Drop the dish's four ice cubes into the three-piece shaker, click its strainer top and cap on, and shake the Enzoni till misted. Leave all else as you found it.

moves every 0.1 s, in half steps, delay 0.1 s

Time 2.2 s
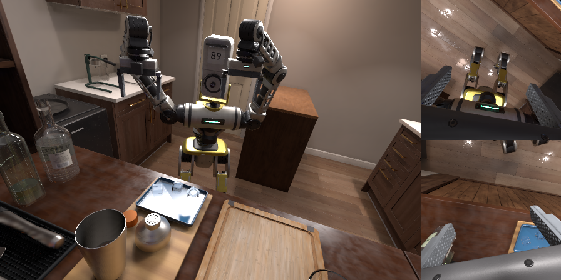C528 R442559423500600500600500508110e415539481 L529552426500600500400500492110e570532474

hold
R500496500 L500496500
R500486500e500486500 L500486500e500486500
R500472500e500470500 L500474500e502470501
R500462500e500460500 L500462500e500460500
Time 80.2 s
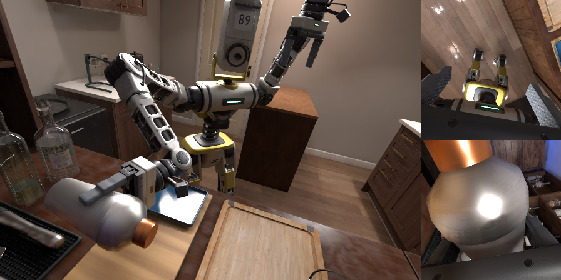C528 R451573305445499416504400499077e438532393 L569517419499600500413500451110e586497480

R526498493
R444498521
R475498509
R557500482
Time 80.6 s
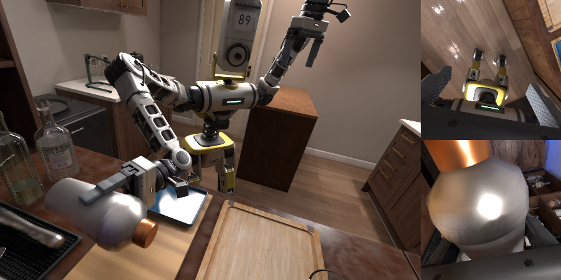C528 R451573305445499416504400499077e438532393 L569517419499600500413500451110e586497480

R524498493
R444498521e434510532
R477498510
R557500482
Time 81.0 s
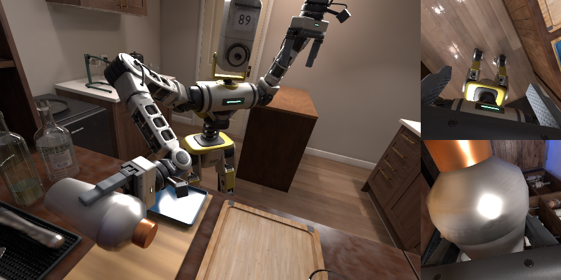C528 R451573305445499416504400499077e438533393 L569517419499600500413500451110e586497480

R526496493
R444498521
R475498509
R557500482
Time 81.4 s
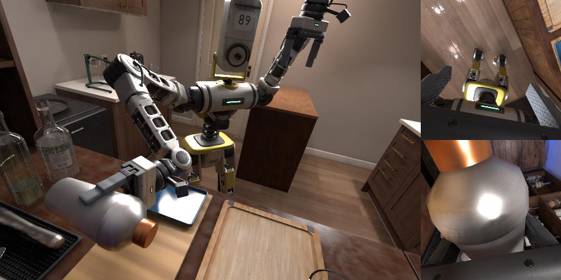C528 R451573305445499416504400499077e437533393 L569517419499600500413500451110e586497480

R528498494
R447498520e458486531
R475498509e501484509
R557498482
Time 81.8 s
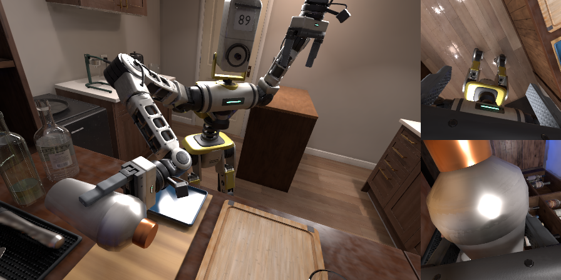C528 R451573305445499416504400499077e439532393 L569517419499600500413500451110e586497480

R526498493
R444498521
R475498509
R567498477
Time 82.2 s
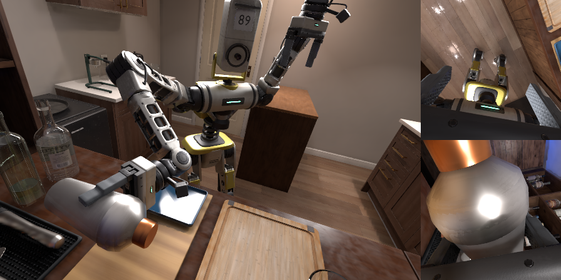C528 R454573304445499416504400499077e440531393 L569517419499600500413500451110e586497480

R588500475
R540500490
hold
hold
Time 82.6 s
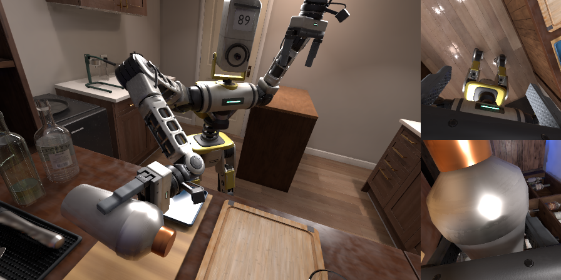C528 R463573301445499416504400499077e450531388 L569517419500600500413500451110e586497480

hold
hold
R440496521
R398496535
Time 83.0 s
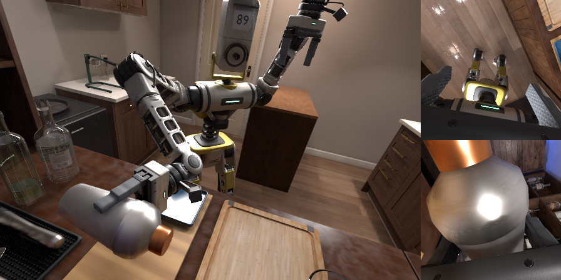C528 R461573301445499416503400499077e449531389 L568517420500600500413500452110e586497480

R475500509
R566498479
R526498493
R440498521
